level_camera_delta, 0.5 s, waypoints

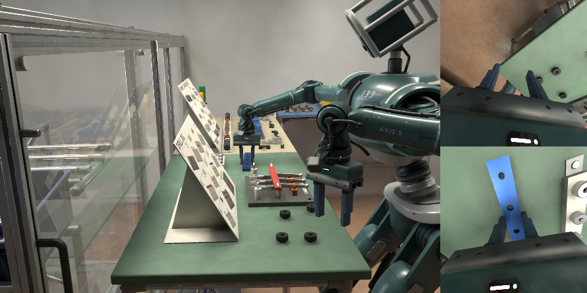R 96 479 1668, -1 100 0, -99 -1 10, 33. L 224 359 818, 0 100 0, -60 0 80, 56. Base. Camera 493, -1 24 97, 100 4 0

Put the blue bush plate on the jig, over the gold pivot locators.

R499488498500500500467 L500500500 B500500500
